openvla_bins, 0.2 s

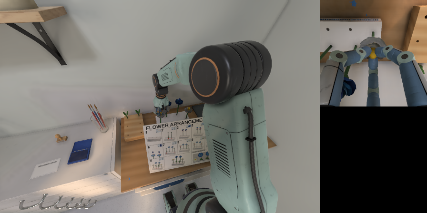R 3 42 708, -1 68 73, -96 -22 19, 8, tips 0 -13 146, 10 5 145, -10 5 146. Base. Camera 1509, 0 -69 -72

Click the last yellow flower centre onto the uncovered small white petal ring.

128 123 125 129 128 128 0 128 128 128 129 128 129 128 128 128 128 128 128
